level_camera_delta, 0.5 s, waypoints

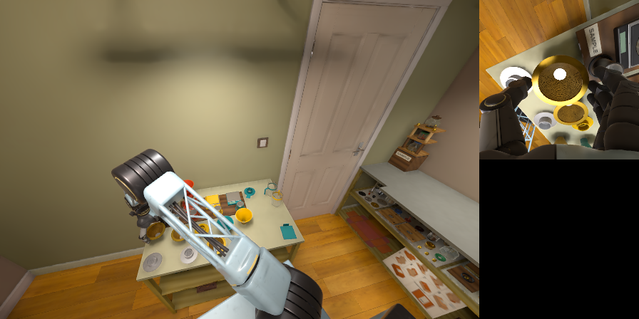R -508 895 538, 0 100 2, 23 -1 97, 107, tips 0 -64 177, 30 72 178, 0 67 179, -30 72 178. Base. Camera 1000, 0 58 82, 100 0 0

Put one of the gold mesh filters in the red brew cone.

R537344570500509500485t500507500i500500500m500491501r500500500 B500500500
